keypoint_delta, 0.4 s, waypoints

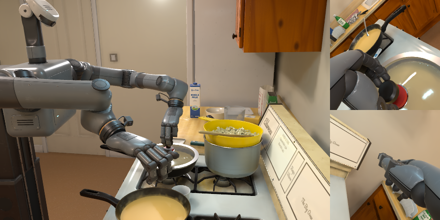R -40 343 600, 30 91 -27, 68 -41 -60, 0, tips 66 95 79, 27 81 104, 6 85 110, -16 79 105. L 1 450 1111, 1 100 1, 28 -2 96, 43, tips 17 -17 124, 26 -77 125, 6 -75 124, -14 -43 56. Base. Camera 1507, -1 28 96, 100 3 0

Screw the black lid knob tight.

R500500500t500500500i500500500m500500500r500500500 L500501501448501497549499500t500501500i500500500m500499500r500501502 B500500500
